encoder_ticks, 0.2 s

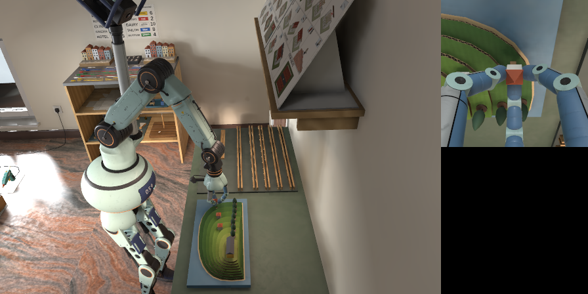R joints 5 33 114 1 29 -81, 445 -44 904, -1 0 -100, 26 97 0, 13, tips 0 -17 147, 15 8 147, -8 4 146. Torso joints 320. Base. Camera 821 -1022 1909, -27 77 -57, 95 29 -6
2110,2429,3344,2055,2378,1129,13,0,-17,147,15,8,147,-8,4,146,320,0,0,2048

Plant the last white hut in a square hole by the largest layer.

2109,2441,3333,2048,2386,1136,0,0,-11,144,8,1,143,-5,3,145,320,0,0,2048
